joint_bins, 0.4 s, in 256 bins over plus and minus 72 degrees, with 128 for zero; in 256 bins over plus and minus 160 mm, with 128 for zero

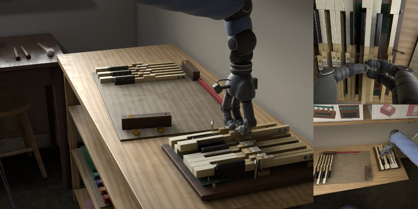R joints 110 53 -130 70 -70 18 18, 845 -667 83, 2 -1 -100, 2 100 -1, 5, tips 0 -15 159, 15 13 160, -15 13 160. Torso joints 678. Base. Camera 173 -1884 714, 30 88 -37, 94 -33 -1

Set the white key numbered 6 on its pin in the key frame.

124 129 132 127 128 126 127 0 128 127 129 128 129 128 128 128 128 128 128 128 128
